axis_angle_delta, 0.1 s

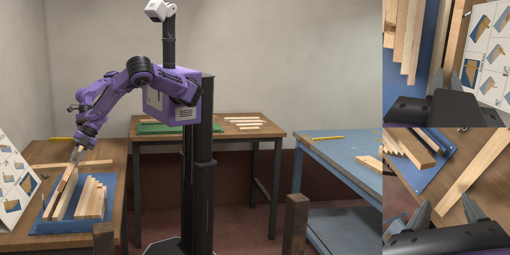R 422 -174 968, 12 44 -89, 55 -78 -31, 66. L 545 130 962, 54 15 -83, 82 -32 48, 17. Base. Camera 815 1661 1530, -45 -85 -27, -88 47 1

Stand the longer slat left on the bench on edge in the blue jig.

right position: -1.2 -0.2 -3.7; rotation: -0.30 -0.18 -0.94 10.4
left position: 1.3 3.6 -0.8; rotation: 0.32 0.95 0.02 10.2; gripper: 0.9
base: 0.0 0.0 0.0
